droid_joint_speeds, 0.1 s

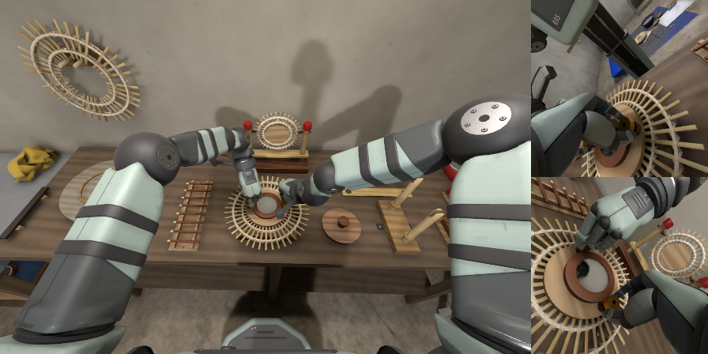R joints 122 15 37 114 25 22 -23, 498 -63 81, 0 0 -100, 92 38 0, 11, tips 11 22 104, 13 54 105, 5 38 53, -9 36 47. L joints 106 -3 23 57 -6 -81 -136, 499 49 79, -1 -1 -100, 92 39 -1, 11, tips 13 -23 105, 13 -55 105, 5 -37 53, -9 -36 47. Torso joints 770. Base. Head 0 50. Camera 134 -1 648, 63 0 -77, 0 -100 0

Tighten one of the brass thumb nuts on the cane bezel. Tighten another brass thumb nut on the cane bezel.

[0.00, -0.02, 0.00, 0.01, 0.01, 0.06, 0.05, 0.85, 0.000, 0.000, 0.000, 0.000, 0.000, 0.000, 0.000, 0.000, 0.000, 0.000, 0.000, 0.000, -0.01, 0.00, 0.00, -0.02, 0.00, -0.01, 0.00, 0.86, 0.000, 0.000, 0.000, 0.000, 0.000, 0.000, 0.000, 0.000, 0.000, 0.000, 0.000, 0.000, 0.000, 0.000, 0.000, 0.00, 0.00, 0.00]
